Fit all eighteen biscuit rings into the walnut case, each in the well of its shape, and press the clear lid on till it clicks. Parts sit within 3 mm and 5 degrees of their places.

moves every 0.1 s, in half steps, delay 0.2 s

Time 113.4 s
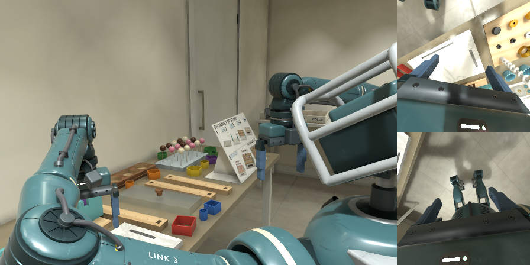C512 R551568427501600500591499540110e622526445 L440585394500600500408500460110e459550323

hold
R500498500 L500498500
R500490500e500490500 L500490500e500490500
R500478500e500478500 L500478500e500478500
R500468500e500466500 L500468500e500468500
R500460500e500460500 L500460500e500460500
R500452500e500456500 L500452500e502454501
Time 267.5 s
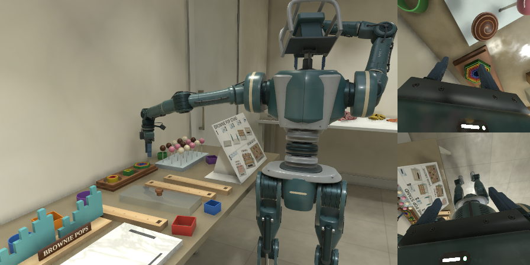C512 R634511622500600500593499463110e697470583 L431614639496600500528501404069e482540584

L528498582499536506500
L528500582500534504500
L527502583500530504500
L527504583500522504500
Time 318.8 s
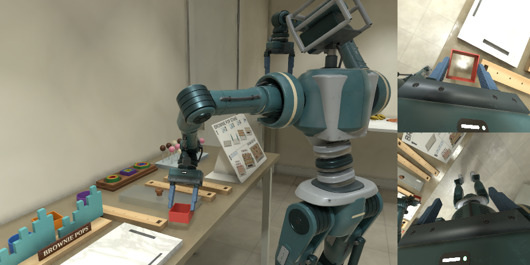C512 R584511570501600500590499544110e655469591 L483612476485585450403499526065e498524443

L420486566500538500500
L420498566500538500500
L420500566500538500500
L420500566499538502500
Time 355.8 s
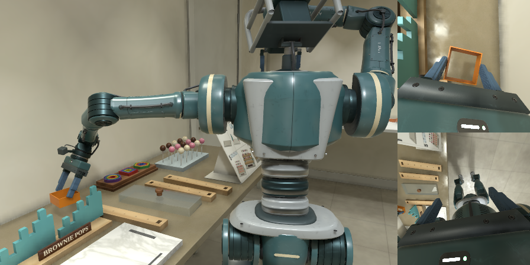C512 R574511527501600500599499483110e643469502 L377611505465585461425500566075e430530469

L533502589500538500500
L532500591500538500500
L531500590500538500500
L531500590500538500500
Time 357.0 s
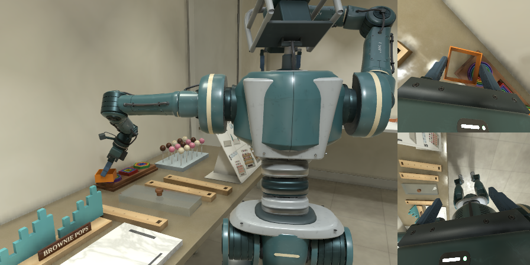C512 R574511527501600500599499483110e643469502 L397611562448585497494500600075e432531496

L532500588500538500500e516500550
L532500588500538500500e520496551
L532500588502536501500
L527504575500532500500
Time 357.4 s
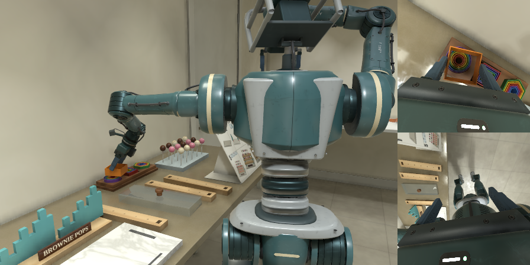C512 R574511527501600500599499483110e643469502 L404611580449585512521500598075e435532506

L523506559500526500500
L514510540500518500500
L510510525502510501500
L504506511
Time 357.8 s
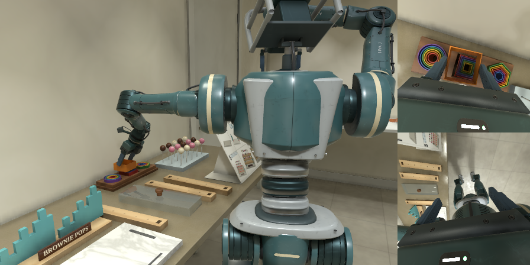C512 R574511527500600500599499483110e643469502 L409612596453585523543500590075e440532516

L501502503500502500500
hold
L500500500
hold
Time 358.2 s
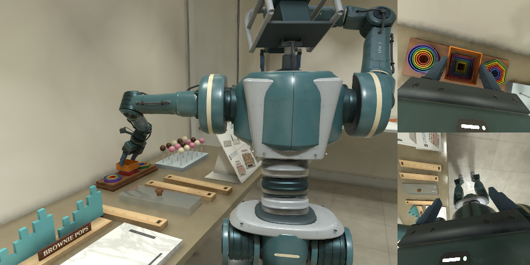C512 R574511527501600500599499483110e643469502 L411613599454585526548499588075e441533518

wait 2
L503504499
L504508497498502499500
L504510497
L500510500500500500500
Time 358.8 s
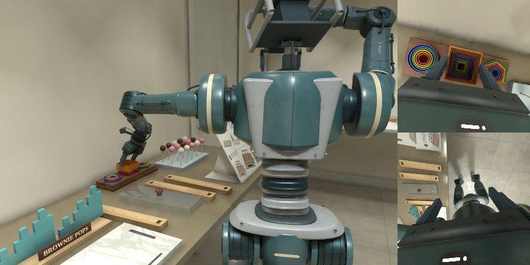C512 R574511527501600500599499483110e643469502 L411614599454585526548499588075e441533518

L500510500
L500512500
L498512499
L498510499
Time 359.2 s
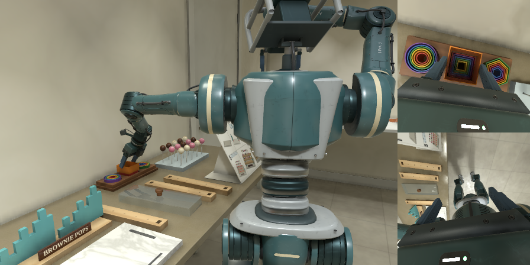C512 R574511527501600500599499483110e643469502 L411616599454585526548500588075e442534519

L500510500
L502510501
L500512500
L500512500
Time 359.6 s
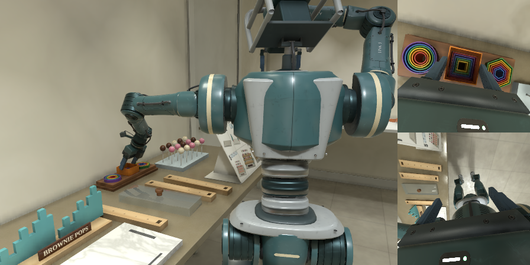C512 R574511527501600500599499483110e643469502 L411618599454585525548500588075e442535520

L500510500
L500510500
L500510500
L500512500
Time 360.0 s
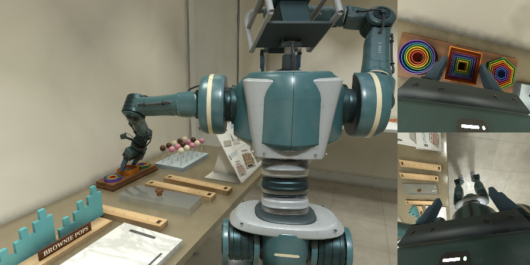C512 R574511527501600500599499483110e643469502 L411621599454585525548500588075e443536521

L500510500
L500510500
L500506500
L500504500
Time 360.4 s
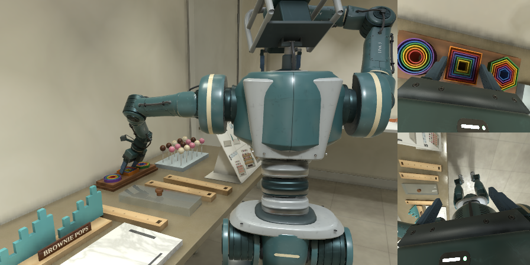C512 R574511527501600500599499483110e643469502 L411623599454585525548499588075e443537521

hold
hold
hold
L500502500500500500510
L500502500500500500508
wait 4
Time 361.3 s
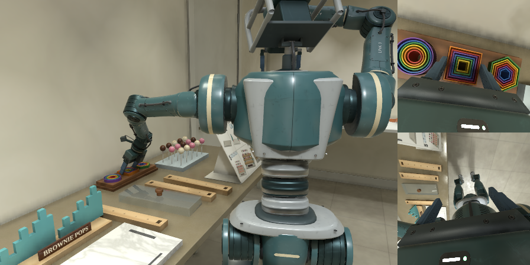C512 R574511527500600500599499483110e643469502 L411624599455585525548499588075e444537522

L500500500
hold
L501492498
L501478498
L508460488500496500460
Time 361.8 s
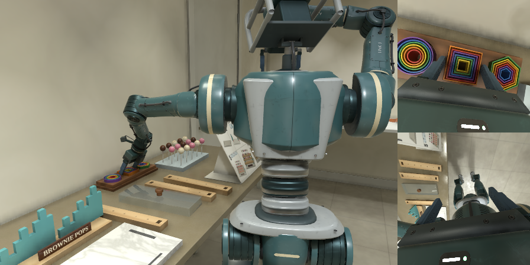C512 R574511527500600500599499483110e643469502 L411624599455585525548499588083e444537522

L518446471498490499500
L534448447499482497500
L549466424498474495500
L557486407498468495500
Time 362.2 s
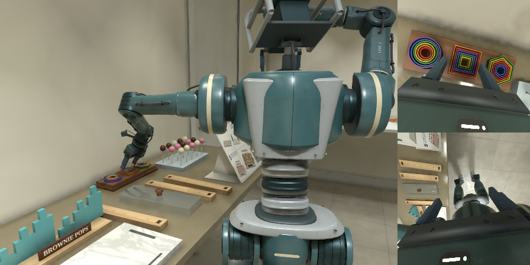C512 R574511527501600500599499483110e643469502 L414615595454586523544500590069e440534517

L561498403498466495500
L561502403499466493500
L561502403497466492500
L562502401497466492500
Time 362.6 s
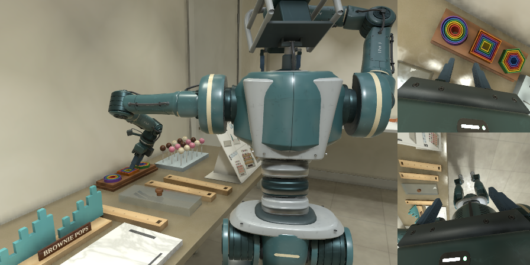C512 R574511527501600500599499483110e643469502 L426612576453587512524499597043e435531505

L564502402499466493500
L562502401499466493500
L562502401499466493500
L562502401499468493500
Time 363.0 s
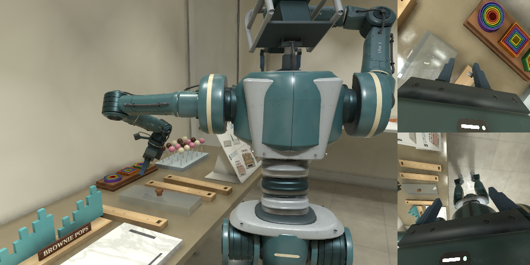C512 R574511527501600500599499483110e643469502 L439612557456590501500499600043e432531496

L561504403499468493500
L555504411499470493500
L548502426500474496500e497504474
L536502442499480497500e499506478
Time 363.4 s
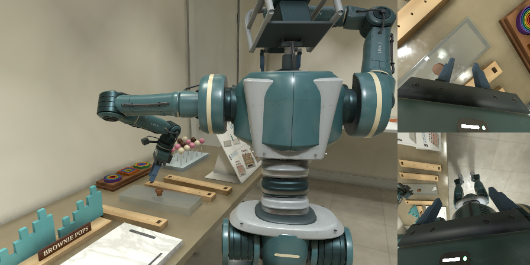C512 R574511527501600500599499483110e643469502 L451612537461592492478499598043e430530489

L525500461499486497500
L515500478499492497500
hold
hold
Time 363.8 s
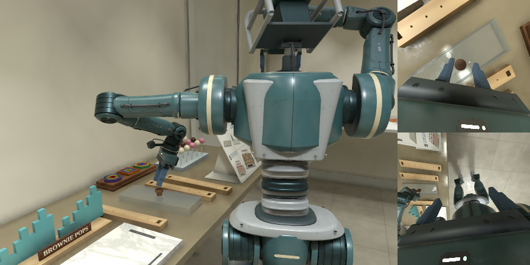C512 R574511527500600500599500483110e643470502 L458612526464592488466499594043e430531484

hold
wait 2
L499510502
L499520502
L497530501
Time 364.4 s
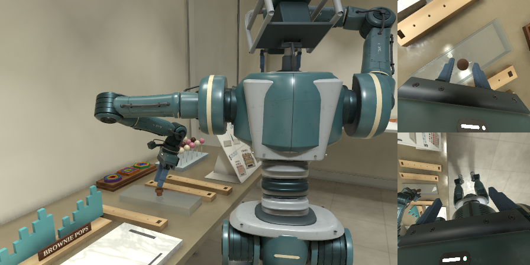C512 R574511527501600500599499483110e643470502 L459612526465593487465500594043e430531484

L500536500
L500536500
L500530500
L500520500
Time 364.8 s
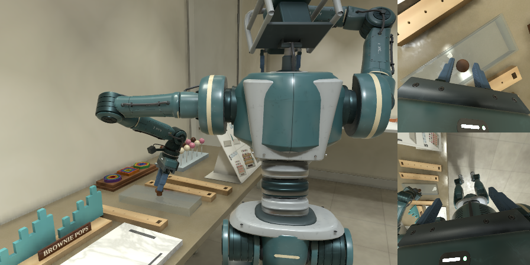C512 R574511527501600500599499483110e643470502 L458617526464593487465500594043e430531487

L500512500
L500506500
L500502500
hold
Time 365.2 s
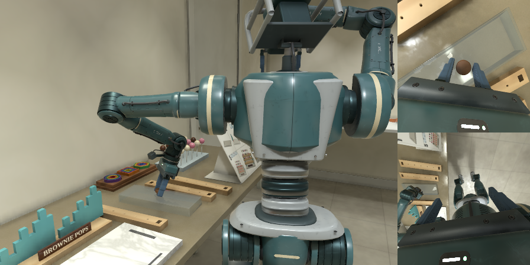C512 R574511527501600500599499483110e643470502 L458622526464593487465500594043e431532490

L500500500501500498476
hold
hold
hold
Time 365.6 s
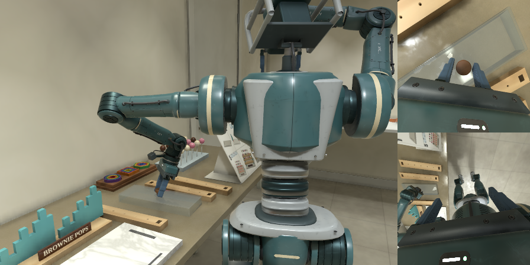C512 R574511527500600500599499483110e643470502 L458623526465593487465500594040e431532490

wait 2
L500496500
L500484500
L498468504500502500500
L491446515499510502500
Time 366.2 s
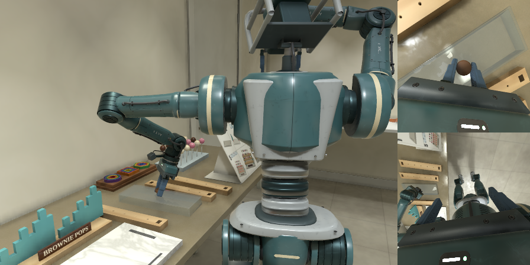C512 R574511527501600500599499483110e643470502 L458622526465593487465500594030e431532490

L483434532499518502500
L472444546500528500500
L465464556500536500500
L461484563502540501500
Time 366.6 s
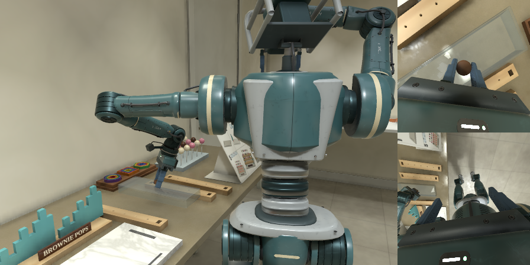C512 R574511527501600500599499483110e643470502 L456613529464593490472500596030e430531485

L461494563502540501500
L462498562500540500500
L462498562500540500500
L461498563501540503500
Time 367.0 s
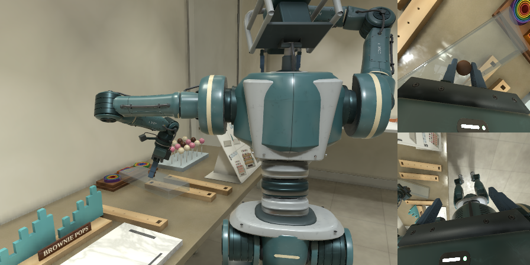C512 R574511527501600500599499483110e643470502 L449608541463593500498499600030e430530483

L460498561501540503500
L460500561500540500500
L462500562500540500500
L462498562500540500500
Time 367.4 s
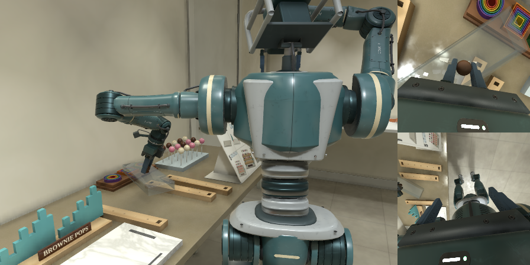C512 R574511527501600500599499483110e643470502 L440608554464593511527499596030e430530485

L462498562500538500500
L462498562500538500500
L462498562502540501500
L462498562502540501500
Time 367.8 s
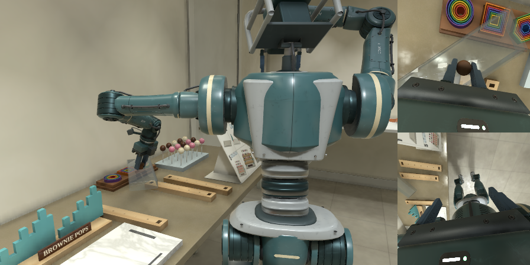C512 R574511527500600500599499483110e643470502 L432608567469593520553499585030e430530489

L462498562500540500500
L462498562500540500500
L460498561502540501500e509498542
Re500494500 L461500559502540501500e515494549
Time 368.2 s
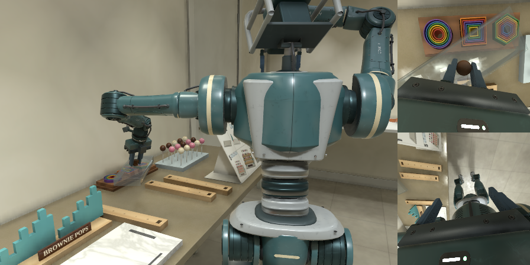C512 R574511527501600500599499483110e643470502 L425608579475593528572499569030e432531494

L464500558499538502500
L469500552501534503500
L475506539499528502500
L481508526500518500500
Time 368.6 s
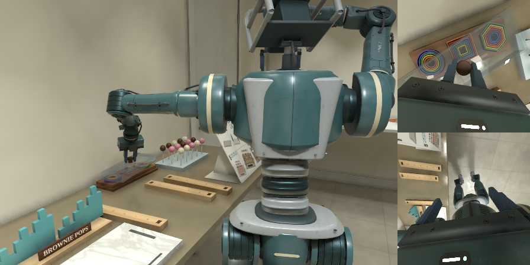C512 R574511527501600500599499483110e643469502 L416608593485593535590498543030e434531504

L490508517500512500500
L494504508
hold
L500498500
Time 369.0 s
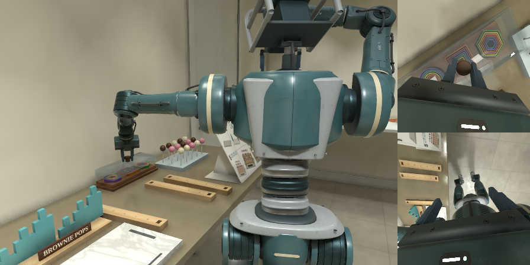C512 R574511527501600500599499483110e643469502 L412610599490593536596499529030e438532512

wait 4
L500500500
L500502500
L499506502502502501500
L498508499
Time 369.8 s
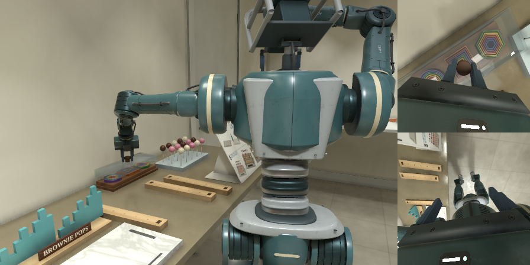C512 R574511527501600500599499483110e643469502 L412611600490593537596499528030e438532513

L498510499
L500510500
L502508501
L502508501
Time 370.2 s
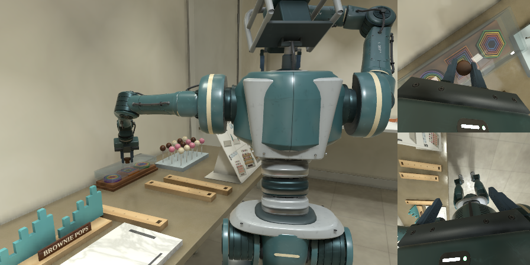C512 R574511527501600500599499483110e643469502 L412612600490592537596499527030e438533513

L501510498
L501510498
L500510500
L500510500
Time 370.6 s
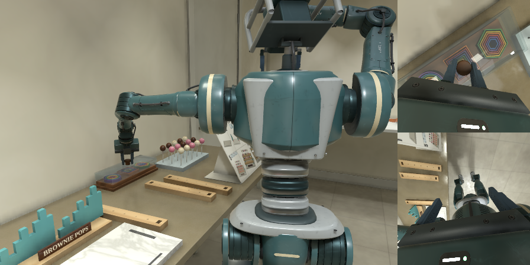C512 R574511527501600500599499483110e643469502 L412615600490592537596499527030e439534514

L500510500
L500510500
L500508500
L500508500
